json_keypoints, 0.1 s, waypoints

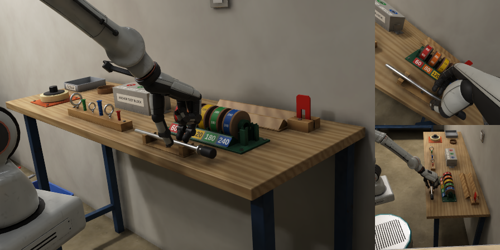R 493 -164 43, 0 0 -100, 94 -34 0, 24, tips 21 44 177, 34 89 178, 9 89 178, -14 57 94, -30 55 85. Base. Camera -441 -742 417, 83 48 -30, 47 -88 -9
{"arm": {"points": [493.2, -164.4, 163.3, 472.7, -156.7, 43.2, 514.2, -171.8, 43.3], "thumb": [21.1, 43.6, 176.6], "index": [33.7, 88.8, 177.6], "middle": [9.0, 89.3, 177.9], "ring": [-13.9, 57.0, 94.0], "little": [-30.0, 55.5, 84.8]}, "base": [0.0, 0.0, 0.000]}

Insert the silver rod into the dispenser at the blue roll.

{"arm": {"points": [492.8, -163.9, 155.3, 472.9, -156.9, 35.1, 514.0, -171.7, 35.4], "thumb": [21.5, 43.6, 176.2], "index": [33.5, 88.7, 177.5], "middle": [9.1, 88.7, 177.3], "ring": [-14.3, 56.9, 94.2], "little": [-30.3, 55.5, 84.9]}, "base": [0.3, -0.5, 0.000]}
